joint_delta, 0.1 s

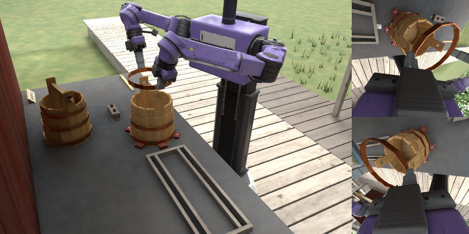R joints 118 61 80 115 -40 -85 99, 468 -143 1083, 15 42 -90, -31 -84 -44, 0. L joints 99 28 98 75 -26 -110 66, 542 50 1083, -16 -43 -89, -31 -83 46, 0. Torso joints 729. Base. Camera 1280 807 1595, -63 -58 -52, -68 73 1

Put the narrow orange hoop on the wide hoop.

R498491500498492518503500 L500499500495506498493500 B500500500
